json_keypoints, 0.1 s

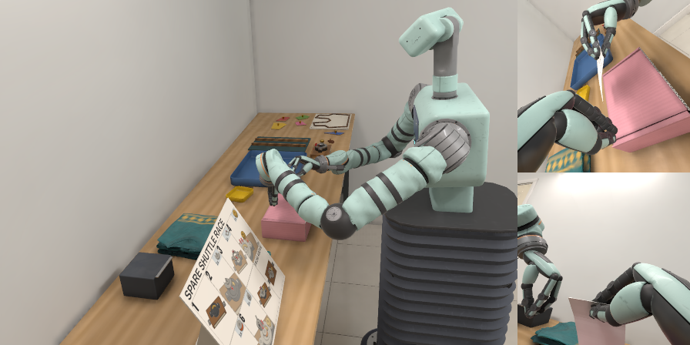R 482 -60 188, 52 73 -44, 68 -5 73, 0, tips 12 33 105, 17 41 105, 3 42 106. L 517 72 150, 0 0 -100, -31 95 0, 0, tips 12 -36 103, 19 -42 105, 3 -41 105. Base. Camera 216 1319 821, 25 -88 -40, -97 -24 -6
{"right": {"points": [419.0, -147.8, 240.9, 474.9, -59.6, 180.9, 488.6, -60.6, 195.5], "thumb": [12.2, 32.5, 104.8], "index": [17.4, 41.1, 105.1], "middle": [2.9, 42.5, 105.7]}, "left": {"points": [516.4, 72.4, 270.3, 513.5, 81.6, 150.2, 519.6, 62.6, 150.3], "thumb": [11.7, -35.5, 103.3], "index": [18.8, -41.8, 105.2], "middle": [3.0, -40.9, 105.3]}, "base": [0.0, 0.0, 0.000]}

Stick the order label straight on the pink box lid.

{"right": {"points": [414.6, -149.2, 210.6, 473.6, -60.3, 154.8, 487.2, -62.4, 169.5], "thumb": [12.5, 40.4, 102.4], "index": [16.9, 37.2, 103.8], "middle": [3.2, 39.8, 104.3]}, "left": {"points": [516.2, 72.6, 270.2, 513.2, 81.9, 150.2, 519.3, 62.9, 150.3], "thumb": [12.5, -38.3, 102.4], "index": [18.3, -39.8, 104.4], "middle": [3.1, -40.2, 105.0]}, "base": [-0.1, -0.1, -0.001]}
